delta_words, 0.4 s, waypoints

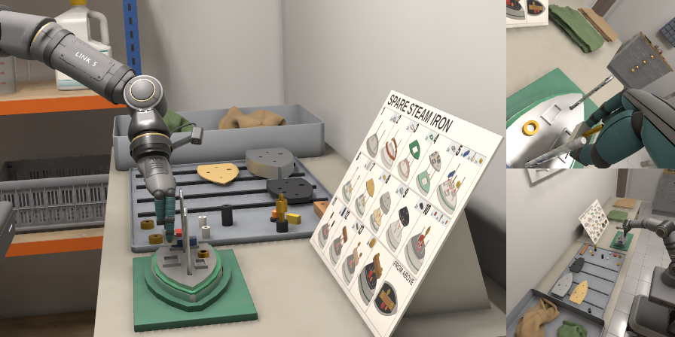R -143 375 1147, 4 100 0, 14 0 -99, 15, tips 13 20 104, 13 57 106, 5 38 53. Base. Camera 467, -1 24 97, 100 4 0

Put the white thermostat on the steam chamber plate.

R down 13 tipaway 0 close 15t501513497i501488496m500500500 B500500500
